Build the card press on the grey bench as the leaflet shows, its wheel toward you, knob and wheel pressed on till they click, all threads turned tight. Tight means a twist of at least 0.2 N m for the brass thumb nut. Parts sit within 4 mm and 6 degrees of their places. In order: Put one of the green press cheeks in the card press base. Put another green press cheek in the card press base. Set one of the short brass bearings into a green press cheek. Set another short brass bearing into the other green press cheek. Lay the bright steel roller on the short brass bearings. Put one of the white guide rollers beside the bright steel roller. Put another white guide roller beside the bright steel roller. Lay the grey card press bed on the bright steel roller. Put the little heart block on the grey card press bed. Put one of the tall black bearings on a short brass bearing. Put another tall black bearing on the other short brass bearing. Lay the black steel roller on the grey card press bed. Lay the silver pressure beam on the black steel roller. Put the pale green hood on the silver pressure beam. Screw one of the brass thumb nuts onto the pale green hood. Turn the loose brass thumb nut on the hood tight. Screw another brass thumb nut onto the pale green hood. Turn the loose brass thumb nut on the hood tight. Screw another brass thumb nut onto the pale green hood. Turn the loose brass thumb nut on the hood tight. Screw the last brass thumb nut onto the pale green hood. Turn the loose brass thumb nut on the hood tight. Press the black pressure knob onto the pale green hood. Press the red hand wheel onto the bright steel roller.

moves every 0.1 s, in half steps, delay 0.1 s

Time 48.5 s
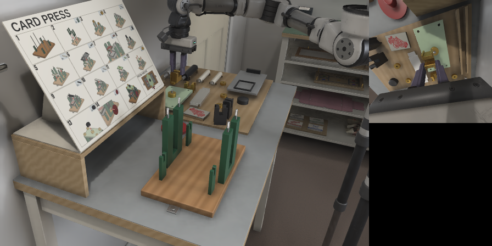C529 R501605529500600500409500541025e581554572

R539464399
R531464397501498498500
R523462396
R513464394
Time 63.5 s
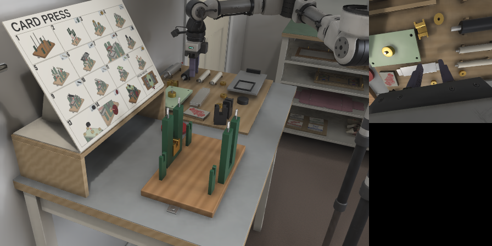C529 R513616559501600499527500596039e601552581

R456498510500498500493
R425496516500496500500
R411496520499494502500
R437496512
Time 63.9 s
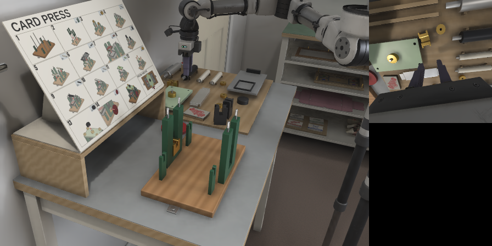C529 R502616561501600499525501597032e589554576

hold
R497498501502500501500
hold
hold
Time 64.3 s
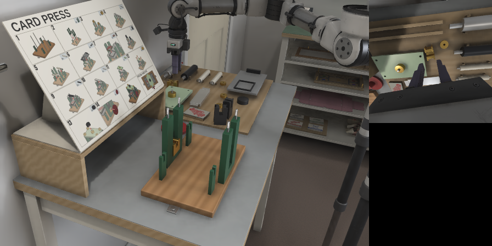C529 R496615562500600499524501597032e587554575

hold
hold
R499522502
R499542502
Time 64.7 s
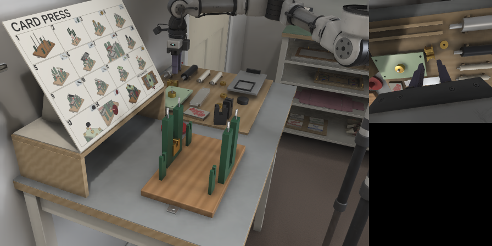C529 R496617562500600499524500597032e587554575

R499552502
R500546500
R500538500
R500528500
